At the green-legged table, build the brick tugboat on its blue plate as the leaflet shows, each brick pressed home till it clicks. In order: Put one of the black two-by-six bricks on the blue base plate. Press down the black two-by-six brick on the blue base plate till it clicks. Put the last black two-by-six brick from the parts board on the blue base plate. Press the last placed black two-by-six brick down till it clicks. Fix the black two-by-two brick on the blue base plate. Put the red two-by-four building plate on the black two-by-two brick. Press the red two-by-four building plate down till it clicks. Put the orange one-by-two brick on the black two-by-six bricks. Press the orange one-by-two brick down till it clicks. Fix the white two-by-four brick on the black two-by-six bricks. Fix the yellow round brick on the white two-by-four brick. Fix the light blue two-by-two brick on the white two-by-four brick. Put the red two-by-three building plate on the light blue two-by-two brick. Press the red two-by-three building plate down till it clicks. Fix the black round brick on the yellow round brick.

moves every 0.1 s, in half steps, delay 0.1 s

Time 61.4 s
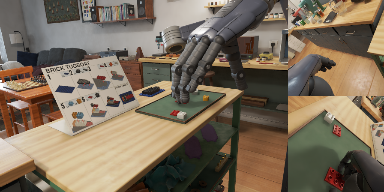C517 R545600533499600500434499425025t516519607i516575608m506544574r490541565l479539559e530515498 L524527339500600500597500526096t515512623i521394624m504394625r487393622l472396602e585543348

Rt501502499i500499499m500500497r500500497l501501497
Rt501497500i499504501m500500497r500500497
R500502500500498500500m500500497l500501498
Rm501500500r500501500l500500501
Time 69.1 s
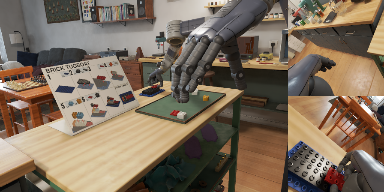C517 R512595602500600500419500559016t517525606i517568607m506545563r490542556l478542551e535508521 L524527340500600500597500526096t515512623i521394624m504394625r487393622l472396602e584543348

R502478498t499495501i499504500
R502466500t499493500i499506500m500499505r500500503l500499501e495476497
R504460499i499505500m500500506r500499504l501498505e495470497
R502462498m500500506r500498507l501498507
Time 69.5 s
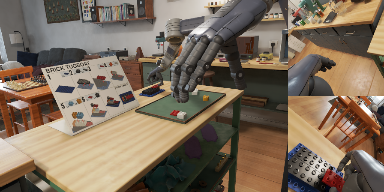C517 R512591602500600500419500559024t516520607i517573607m506545564r490542557l478542551e535505521 L524527340500600500597500526096t515512623i521394624m504394625r487393622l472396602e584543348

R504474497m500500506r500499504l501499504
R502484500m500499505r500501503
R502494500r500500502l500500502
hold
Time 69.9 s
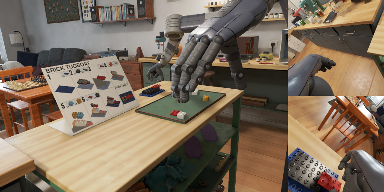C517 R512585602500600500419500559029t516517607i516577607m506544572r490541563l478540557e534502520 L524527340500600500597500526096t515512623i521394624m504394625r487393622l472396602e585543348

Rm500500501r500500502
Rr500500502
hold
Rr500499501l501499501
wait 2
R502496498
